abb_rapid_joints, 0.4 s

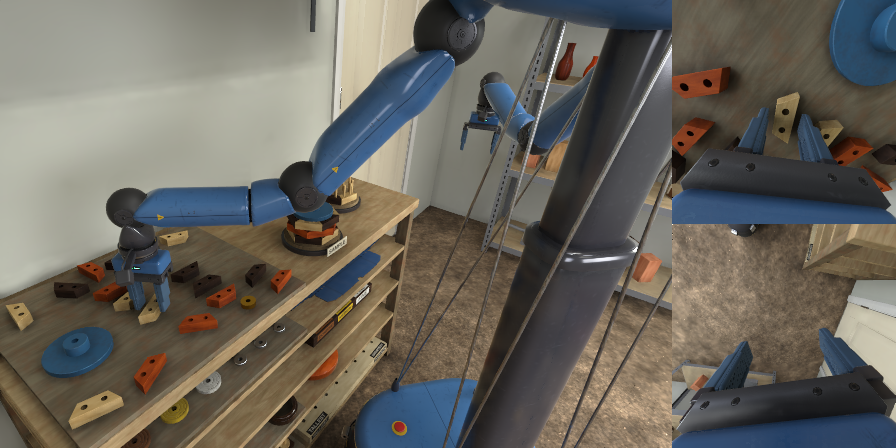R joints 5 37 75 0 -112 23, 636 -260 175, 0 0 -100, 46 89 0, 94. L joints 87 35 56 0 -90 -103, 109 769 41, 0 0 -100, 27 96 0, 42. Torso joints 714. Base. Camera -589 555 613, 84 -21 -49, -21 -98 5
T_ROB_R: MoveAbsJ [4.6,37.4,74.9,0.0,-112.2,22.9], vmax, fine, tool0;
T_ROB_R: g_MoveTo 94.0;
T_ROB_L: MoveAbsJ [87.1,34.6,55.6,0.1,-90.3,-102.8], vmax, fine, tool0;
T_ROB_L: g_MoveTo 42.3;
Set_torso [714.1];
Set_base [0.0,0.0,0.0];

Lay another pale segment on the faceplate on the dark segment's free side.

T_ROB_L: MoveAbsJ [87.0,35.1,51.9,0.1,-87.1,-102.8], vmax, fine, tool0;
T_ROB_L: g_MoveTo 2.3;
Set_base [0.1,-0.1,0.0];
